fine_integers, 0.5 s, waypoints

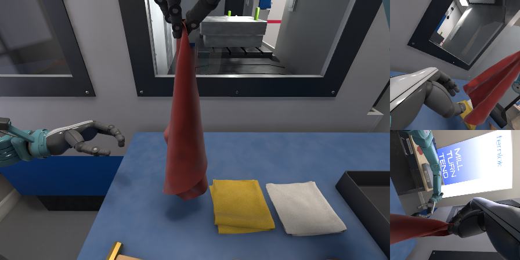R 497 18 438, 55 27 -79, -17 96 21, 0, tips 16 43 125, 22 51 126, 4 49 124. L 524 191 195, -37 -91 -18, -93 38 0, 28, tips 15 -25 124, 21 -68 125, 4 -68 125. Base. Head 0 36. Camera 203 0 469, 81 0 -58, 0 -100 0
49661,1803,43815,-1353,25119,3399,0,1572,4296,12453,2157,5146,12602,391,4921,12423,52378,19099,19537,10238,-15146,8533,2803,1517,-2514,12403,2105,-6791,12518,422,-6843,12523,0,0,0,-10,6212

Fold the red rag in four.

49658,1802,43823,-1353,25113,3392,0,1847,7298,10950,1880,2980,11578,480,4115,11992,52377,19100,19538,10238,-15146,8534,2842,1532,-2501,12404,2104,-6785,12520,419,-6809,12509,0,-2,0,-10,6216
